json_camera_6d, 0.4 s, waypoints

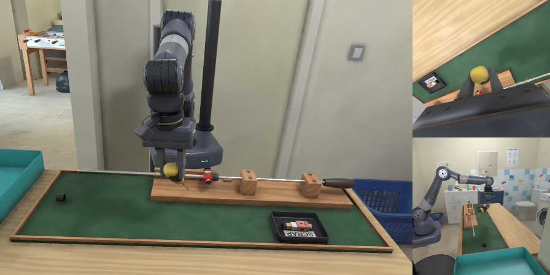R -78 79 723, 3 90 43, -98 -5 18, 33. Base. Camera 1332, 8 -91 -42
{"arm": {"position": [-0.078, 0.079, 0.723], "rotation": [-0.183, 0.431, -0.884, -0.983, -0.051, 0.178], "gripper": 0.033}, "base": [0.000, 0.000, 0.000]}

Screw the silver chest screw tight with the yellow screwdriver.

{"arm": {"position": [-0.044, 0.047, 0.770], "rotation": [0.042, 0.427, -0.903, -0.996, -0.050, -0.069], "gripper": 0.029}, "base": [0.000, 0.000, 0.000]}
